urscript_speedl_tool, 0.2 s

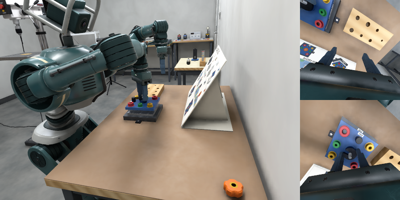R -55 308 824, -1 100 -1, -48 1 88, 38. L 50 227 992, 0 100 0, 0 0 100, 80. Base. Camera 395, -3 37 93, 100 7 0

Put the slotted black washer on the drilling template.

speedl(in_tool([0.000, 0.000, 0.000, 0.00, 0.00, 0.00]), a=5) # right
rq_move(189) # right
speedl(in_tool([0.000, 0.000, 0.000, 0.00, 0.00, 0.00]), a=5) # left
rq_move(69) # left
set_base([0.000, 0.000, 0.00])
